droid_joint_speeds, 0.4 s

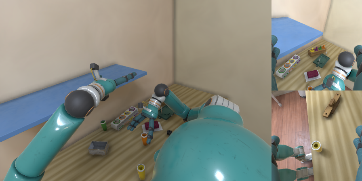R joints 46 39 -2 141 89 -93 94, 332 -62 252, 7 77 -63, 96 -21 -16, 126, tips 0 -75 146, 12 74 147, -12 74 147. L joints 89 51 -18 134 -113 61 -42, 394 -38 536, 44 -89 -11, -88 -45 14, 126, tips 0 75 145, 12 -74 147, -12 -74 147. Torso joints 441. Base. Camera -47 300 745, 63 -63 -45, -74 -66 -12

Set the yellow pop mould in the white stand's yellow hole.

[0.34, 0.06, -0.66, 0.00, -0.26, -0.04, 0.14, 0.00, 0.000, 0.000, 0.000, 0.000, 0.000, 0.000, 0.000, 0.000, 0.000, 0.02, 0.00, 0.00, 0.00, 0.00, 0.01, 0.00, 0.00, 0.000, 0.000, 0.000, 0.000, 0.000, 0.000, 0.000, 0.000, 0.000, -0.002, 0.000, 0.000, 0.000]
